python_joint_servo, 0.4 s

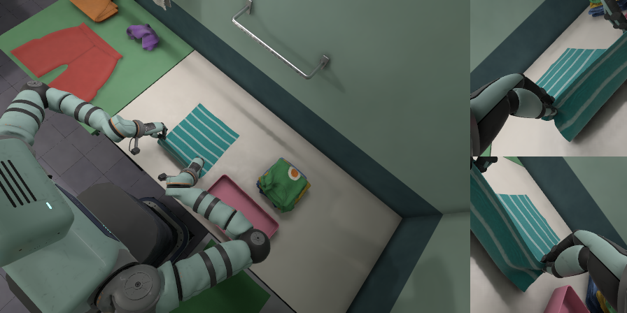R joints 72 46 -85 127 50 -97 124, 427 -62 79, 11 2 -99, 97 20 11, 0, tips 9 39 103, 17 35 103, 3 43 107. L joints 42 58 -56 132 43 -80 96, 428 127 79, 8 -16 -98, -97 21 -11, 0, tips 10 -38 105, 19 -42 105, 4 -43 106. Torso joints 225. Base. Camera 266 -272 1037, 29 13 -95, 65 -75 10
right.servo_j([1.252, 0.809, -1.485, 2.225, 0.870, -1.698, 2.158])
right.gripper.move(0.000)
right.move_thumb(0.009, 0.039, 0.103)
right.move_index(0.017, 0.035, 0.103)
right.move_middle(0.003, 0.043, 0.107)
left.servo_j([0.735, 1.006, -0.980, 2.301, 0.753, -1.400, 1.673])
left.gripper.move(0.000)
left.move_thumb(0.010, -0.038, 0.105)
left.move_index(0.019, -0.042, 0.105)
left.move_middle(0.004, -0.043, 0.106)
torso.move(0.225)
base.move(0.000, 0.000, 0.000)

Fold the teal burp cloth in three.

right.servo_j([1.302, 0.794, -1.468, 2.061, 0.977, -1.532, 1.995])
right.move_thumb(0.018, 0.071, 0.083)
right.move_index(0.014, 0.016, 0.090)
right.move_middle(0.004, 0.028, 0.097)
left.servo_j([0.821, 0.976, -0.987, 2.150, 0.905, -1.350, 1.586])
left.move_thumb(0.018, -0.074, 0.082)
left.move_index(0.014, -0.017, 0.091)
left.move_middle(0.004, -0.029, 0.098)
